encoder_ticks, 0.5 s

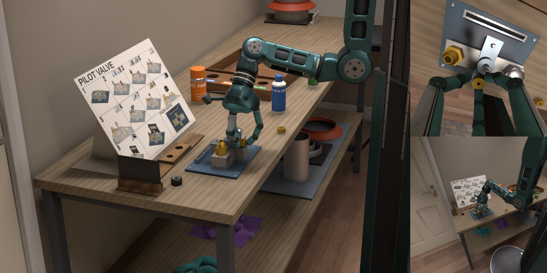R joints 31 -6 110 36 -86 117, 364 -96 919, 0 0 -100, -82 -58 0, 27, tips 0 -24 152, 18 11 153, -18 10 153. Torso joints 829. Base. Camera 1010 1365 1636, -32 -86 -40, -93 36 -3
2402,1983,3296,2457,1067,3379,27,0,-24,152,18,11,153,-18,10,153,829,0,0,2048

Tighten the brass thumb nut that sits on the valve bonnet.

2376,1954,3325,2385,1171,3542,14,0,6,135,-17,-10,124,18,-11,123,829,0,0,2048
